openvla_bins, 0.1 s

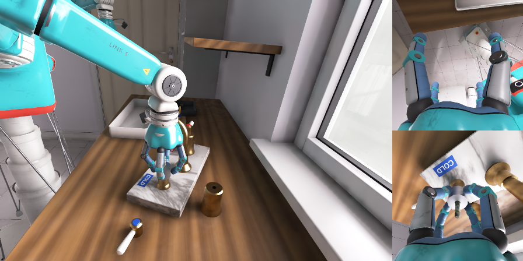R -81 95 470, -8 90 43, 100 10 -1, 33, tips 0 -23 124, 23 0 123, 0 24 123, -24 0 123. L -430 -408 933, -9 90 44, 67 38 -64, 126, tips 0 73 123, 73 0 123, 0 -73 123, -73 0 123. Base. Camera 379, 9 -89 -44

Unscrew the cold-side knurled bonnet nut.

128 128 128 128 132 130 35 128 129 127 127 128 127 128 127 127 128 128 127 128 128 128 128 128 128 255 128 128 128 128 128 128 128 128 128 128 128 128 128 128 128
